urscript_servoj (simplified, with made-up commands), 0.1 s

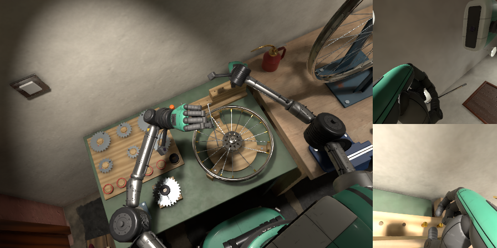R joints 71 22 -62 57 32 -73 58, 692 -206 141, 0 1 -100, 90 -43 0, 11, tips 17 29 107, 17 66 108, 6 43 74, -10 40 66, -21 39 60. L joints 80 31 -75 73 21 91 67, 413 11 467, -46 -89 0, 36 -19 -91, 0, tips 17 -39 106, 19 -51 108, 7 -45 65, -10 -43 57, -22 -42 52. Torso joints 330. Base. Camera 137 135 1181, 40 -7 -91, -41 -91 -11
right: servoj([1.2452, 0.3896, -1.0795, 0.9897, 0.5644, -1.2756, 1.0058])
right: rq_move(227)
right: set_thumb([0.017, 0.029, 0.107])
right: set_index([0.017, 0.066, 0.108])
right: set_middle([0.006, 0.043, 0.074])
right: set_ring([-0.010, 0.040, 0.066])
right: set_little([-0.021, 0.039, 0.060])
left: servoj([1.3881, 0.5428, -1.3110, 1.2789, 0.3605, 1.5893, 1.1629])
left: rq_move(255)
left: set_thumb([0.017, -0.039, 0.106])
left: set_index([0.019, -0.051, 0.108])
left: set_middle([0.007, -0.045, 0.065])
left: set_ring([-0.010, -0.043, 0.057])
left: set_little([-0.022, -0.042, 0.052])
set_torso([0.330])
set_base([0.000, 0.000, 0.0000])

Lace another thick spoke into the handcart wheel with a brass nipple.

right: servoj([1.2372, 0.3852, -1.0817, 0.9807, 0.5581, -1.2623, 1.0095])
right: set_index([0.017, 0.066, 0.107])
right: set_little([-0.021, 0.039, 0.059])
left: set_thumb([0.018, -0.041, 0.104])
left: set_index([0.019, -0.049, 0.106])
left: set_little([-0.021, -0.041, 0.052])
set_base([0.000, 0.000, 0.0001])
